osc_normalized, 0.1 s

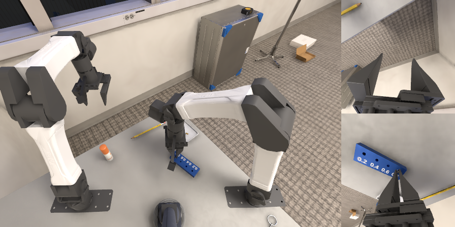R 205 -27 829, 0 0 -100, -1 100 0, 6. L 397 297 937, 4 0 -100, 2 100 0, 75. Camera -83 -2 1441, 64 -2 -77, -2 -100 0

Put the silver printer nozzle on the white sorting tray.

[0.007, -0.001, 0.047, 0.000, 0.000, 0.000, 1.00, 0.000, 0.000, 0.000, 0.000, 0.000, 0.000, -1.00]
